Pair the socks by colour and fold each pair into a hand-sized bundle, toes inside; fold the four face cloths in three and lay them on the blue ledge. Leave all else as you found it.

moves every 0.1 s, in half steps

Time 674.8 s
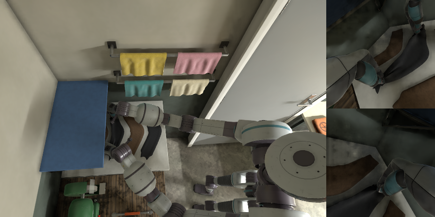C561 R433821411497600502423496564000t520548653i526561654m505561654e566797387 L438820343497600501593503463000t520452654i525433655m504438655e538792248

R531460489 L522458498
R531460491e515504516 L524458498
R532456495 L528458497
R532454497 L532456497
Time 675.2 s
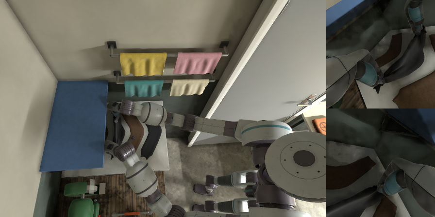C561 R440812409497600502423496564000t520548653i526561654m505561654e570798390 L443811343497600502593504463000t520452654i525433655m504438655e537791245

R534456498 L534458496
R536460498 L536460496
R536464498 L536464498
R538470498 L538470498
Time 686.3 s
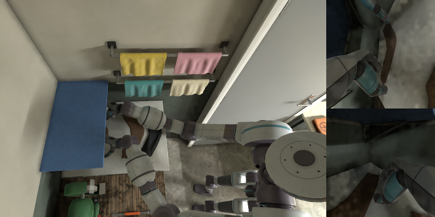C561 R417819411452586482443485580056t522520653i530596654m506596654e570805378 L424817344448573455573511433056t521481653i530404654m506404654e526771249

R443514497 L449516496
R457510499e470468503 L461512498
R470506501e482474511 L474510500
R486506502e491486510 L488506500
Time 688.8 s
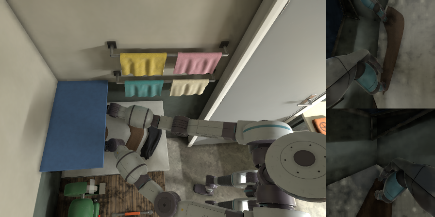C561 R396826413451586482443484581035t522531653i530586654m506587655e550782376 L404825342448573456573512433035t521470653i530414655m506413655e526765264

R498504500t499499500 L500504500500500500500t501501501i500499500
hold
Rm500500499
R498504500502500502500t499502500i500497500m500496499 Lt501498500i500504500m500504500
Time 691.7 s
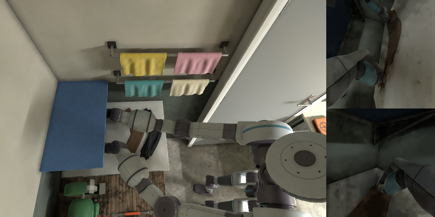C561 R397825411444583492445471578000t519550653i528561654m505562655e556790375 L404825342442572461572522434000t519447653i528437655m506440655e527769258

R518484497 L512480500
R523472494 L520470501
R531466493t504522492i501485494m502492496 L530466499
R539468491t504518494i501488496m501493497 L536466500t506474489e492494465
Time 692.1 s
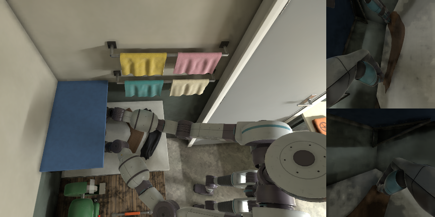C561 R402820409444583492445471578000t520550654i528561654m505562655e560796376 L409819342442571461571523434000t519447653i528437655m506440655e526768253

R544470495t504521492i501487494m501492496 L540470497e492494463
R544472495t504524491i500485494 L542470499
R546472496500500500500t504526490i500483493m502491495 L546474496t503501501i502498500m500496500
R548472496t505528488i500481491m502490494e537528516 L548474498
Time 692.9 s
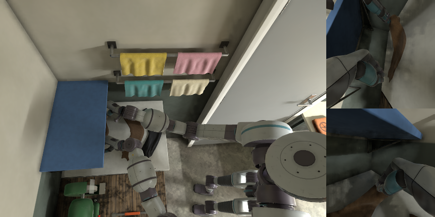C561 R422808407444582492445470578000t520550653i531560654m507562655e576810380 L428807341442571462571523434000t520447653i530434655m506436655e525769238

R548474496 L546472494e496492478
R548472494 L548470496t501499499i500502499e497494480
R550476494 L550476496t501498499m500500499e499500482
R550476494 L550476498e499498484
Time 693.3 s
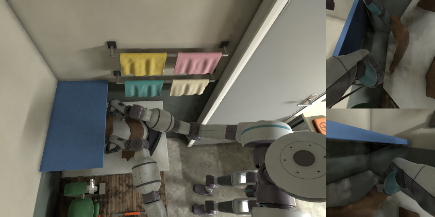C561 R432802405444583492445470578000t520550653i531560654m507562655e582814381 L438801340441571462571523434000t520448652i531435655m506437654e524768233

R550480498 L550480498
R553488499 L551484500
R553492499501500496500 L551490500502498498500
R551494500501502494500e531512513 L551492502503498495500m500501500
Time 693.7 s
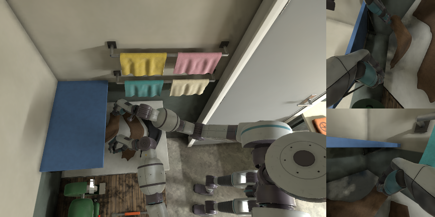C561 R443799405445583492445471578000t520550653i531560654m507562655e589818383 L449797339442572462572523434000t520448652i531435655m506436654e525769230

R551494502501502494500 L551494502503498493500
R553498501501502492500 L553496503503500493500e503504493
R553500503503502491500 L555500503505500493500e503508493
R553498503503502491500 L553496503505498493500e503510495
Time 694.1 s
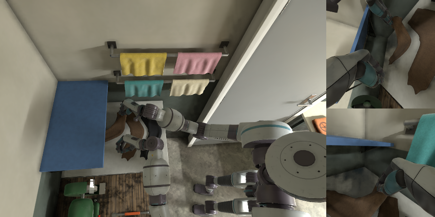C561 R455798405448585494445472578000t520550653i531560654m507562655e596821386 L461796340445576465572522435000t520448652i531435655m506437654e526770228

R547498502501502492500 L547498502503498493500e504510499
R539500502501502494500 L541498503503498493500
R531502503501500494500 L531500501
R523500502t504526490i498484493m500490495 L522500500501500496500i500501500
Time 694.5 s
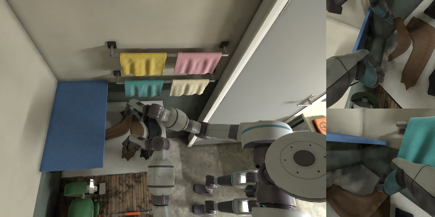C561 R464798405452588496444474579000t520550653i531560654m507562655e600822387 L470796340448579466574521436000t520448652i531435655m506437654e527772228

R511498502t503522492i498487495m500491496 L511500502t501499500
Rt503516495i499491497m500493497
R500502500t503514495i500492497m500494497 L500502500
hold
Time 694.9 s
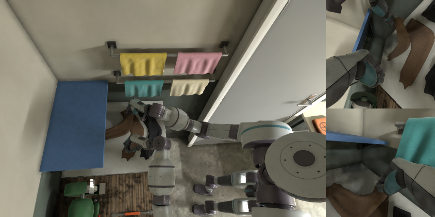C561 R465798406453588495444474579000t520549654i530561654m505562655e601822388 L471796341449579466574520436000t520448652i531435655m506437654e527773228

hold
hold
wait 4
R497492496502500500500 L503500491502498500500t501500500i500500499m500499500
R494484491504500499500 L507498479504496497500t501511501i501489501m500488501
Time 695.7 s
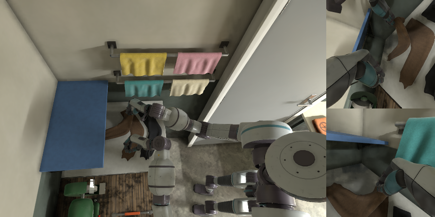C561 R465797405453588496444474579000t520549653i530561654m505561655e601822388 L472796340449579466574521436000t520448652i531435655m506436654e527773227

R489474486506502499500 L511498466505496493500t501523502i502475502m500471503
R487468480506502501500 L513498455505494491500t501529501i500468500m500470501
R483458472508500501500 L515498447507492491500t500526500m500482499e509504454
R483454470510500500500 L518498440509492490500i498489499m500490498e511504445
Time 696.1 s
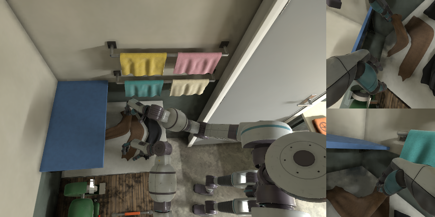C561 R462791402453588500444470578000t520549653i530561654m505561655e595820387 L474796331455583468578519440052t521477654i531403655m506406655e529775220

R483448468510500500500 L520498438508492488500t500507499e515506443
R484452466510500500500 L518498438508492488500e517508446
R486450466512500500500 L516498440508490488500e518506448
R490452465512500500500 L516498440508490488500t501500500i500501499e518506450
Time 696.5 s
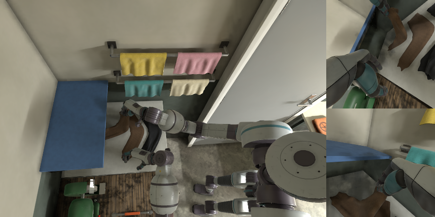C561 R459781396452588506445465575000t520549653i530561654m505561655e588816385 L478795320462588471582517445063t521484653i530400655m506401654e532776208

R492450465510500500500 L515500443508490487500e518506450
R494450464508500501500 L513498443508492488500
R494450464508498501500 L513496443509492490500t500499500
R496450462510500500500e469480497 L515500443511492490500
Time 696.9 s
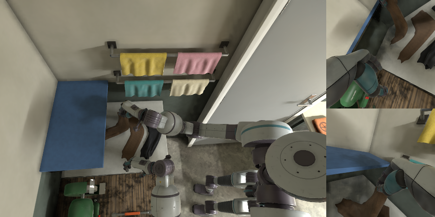C561 R458771389452587513445459573000t520549653i530561654m505561655e581812383 L482795308471592475586514452062t522484653i530401654m506401654e537777197

R497450460511500502500 L515500443511492490500
R497448460511500502500 L513500443509492490500
R499448458508500501500 L511500445509492490500
R499448458508500501500 L511498447509492490500e526494449
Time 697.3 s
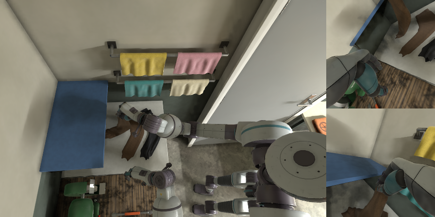C561 R457758380451585520445452569000t520550653i530561654m505561655e574807381 L486795295480596481590511458062t521483653i530401654m506401654e543779185

R499452456508500501500 L510500450509492490500e526492451
R501454455510500500500 L510498454511492492500e525496455
R503454455510500500500 L510500460511492492500e524500462
R503456455508500501500 L508502464509492490500
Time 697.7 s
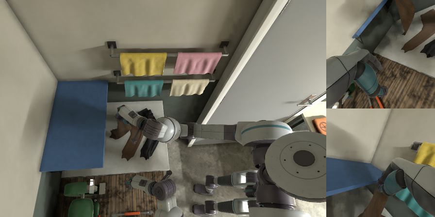C561 R457750372450583525446448566000t520550653i530561654m505561655e567803378 L488795286486598487593509463062t521483653i530401654m506401654e548778175

R504454453509498503500 L507496470509494494500
R506460452506498501500 L508500474509496494500
R508462450506500501500e473476482 L508500476508496497500
R508460448506500501500 L506498477508496497500
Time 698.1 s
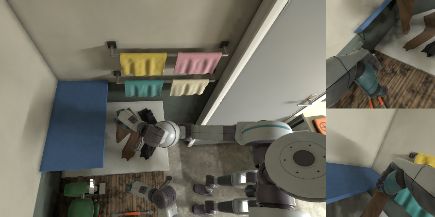C561 R458741362449581529446444562000t520550653i530561654m505561655e560797373 L490795280491599493594507468062t521483653i530401654m506401654e553778169

R510464448506500501500 L507500481510498496500
R511466447506498499500 L507502483510498496500
R512468453506498499500 L506500487508498499500
R510474460506500501500 L502500489506498499500
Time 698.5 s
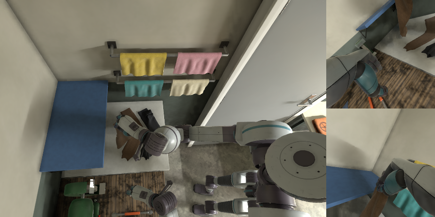C561 R461732350448579533446440559000t520550653i530561654m505561655e555793368 L491795276492600499595507470062t521483653i530401654m506401654e557777164

R507482470 L503502495504498497500
R505488479502500500500 L502502498504498497500
R502494489
hold
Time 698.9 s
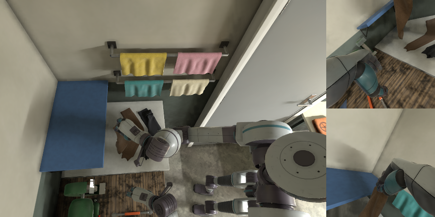C561 R462729345448578535446439558000t520550653i530561654m505561655e553791365 L492795275494600502596506471062t521483653i530401654m506401654e559778163

hold
hold
hold
hold
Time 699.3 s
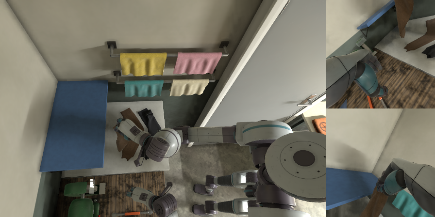C561 R462729345448578535446439558000t520550653i530561654m505561655e553791365 L492795276494600502596506471062t521483653i530401654m506401654e559778163

hold
hold
hold
hold
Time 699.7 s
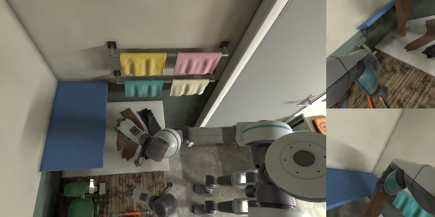C561 R462729345448578535446439558000t520550653i530561654m505561655e553791365 L492795275494600502596506471062t521483653i530401654m506401654e559778163

hold
hold
hold
hold
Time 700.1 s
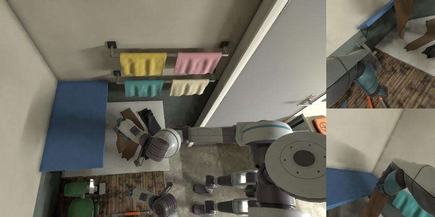C561 R462729345448578535446439558000t520550653i530561654m505561655e553791365 L492795275494600502596506471062t521483653i530401654m506401654e559778163

hold
hold
hold
hold
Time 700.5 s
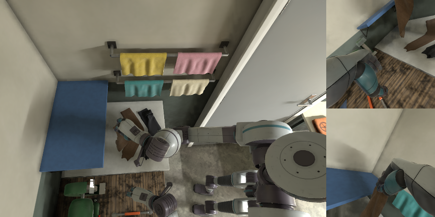C561 R462729345448578535446439558000t520550653i530561654m505561655e553791365 L492795276494600502596506471062t521483653i530401654m506401654e559778163

hold
hold
hold
hold
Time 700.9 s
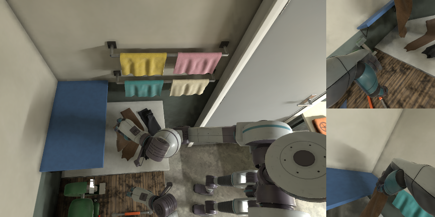C561 R462729345448578535446439558000t520550653i530561654m505561655e553791365 L492795276494600502596506471062t521483653i530401654m506401654e559778163

hold
hold
hold
hold
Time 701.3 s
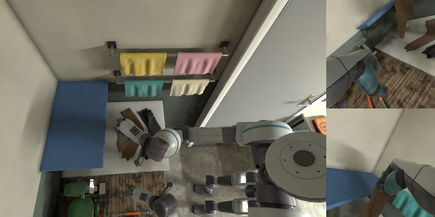C561 R462729345448578535446439558000t520550653i530561654m505561655e553791365 L492795275494600502596506471062t521483653i530401654m506401654e559778163

hold
hold
hold
hold
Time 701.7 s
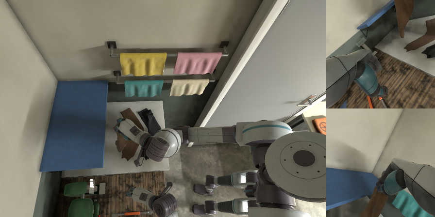C561 R462729345448578535446439558000t520550653i530561654m505561655e553791365 L492795275494600502596506471062t521483653i530401654m506401654e559778163

hold
hold
hold
hold
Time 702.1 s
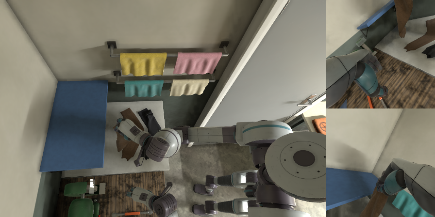C561 R462729345448578535446439558000t520550653i530561654m505561655e553791365 L492795275494600502596506471062t521483653i530401654m506401654e559778163

hold
hold
hold
hold
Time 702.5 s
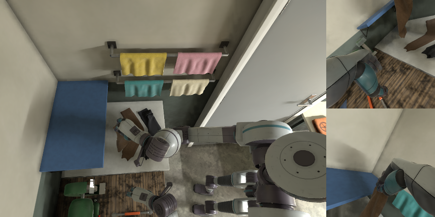C561 R462729345448578535446439558000t520550653i530561654m505561655e553791365 L492795275494600502596506471062t521483653i530401654m506401654e559778163

hold
hold
hold
hold
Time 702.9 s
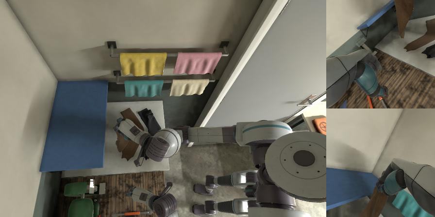C561 R462729345448578535446439558000t520550653i530561654m505561655e553791365 L492795275494600502596506471062t521483653i530401654m506401654e559778163

hold
hold
hold
hold
hold
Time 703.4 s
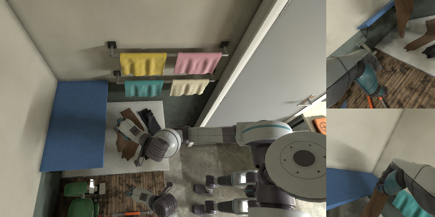C561 R462729345448578535446439558000t520550653i530561654m505561655e553791365 L492795275494600502596506471062t521483653i530401654m506401654e559778163

hold
hold
R505504491e503500504
R509510482
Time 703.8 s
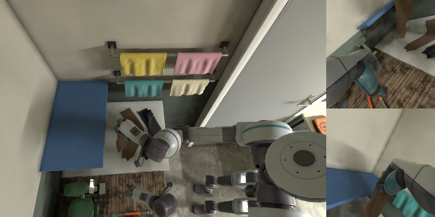C561 R462729345448578535446439558000t520550653i530561654m505561655e553791365 L492795276494600502596506471062t521483653i530401654m506401654e559778163

R514514473
R517520467
R519526466
R519532470
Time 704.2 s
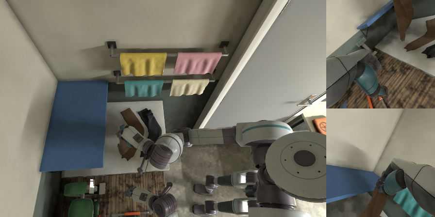C561 R466734338448578535446439557000t520550653i530561654m505561655e555794362 L492795275494600502596506471062t521483653i530401654m506401654e559777163

R517536479
R514536489
R511540502e523526514
R508542513
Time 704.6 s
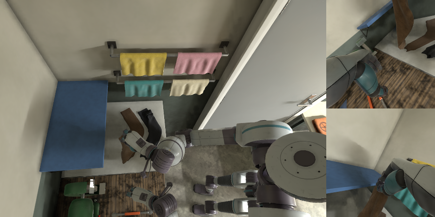C561 R469742336448578535446439557000t520550653i530561654m505561655e559799362 L492795275494600502596506471062t521483653i530401654m506401654e559778163

R504544524
R501542528
R499542529498500498500
R499540529 L500500500
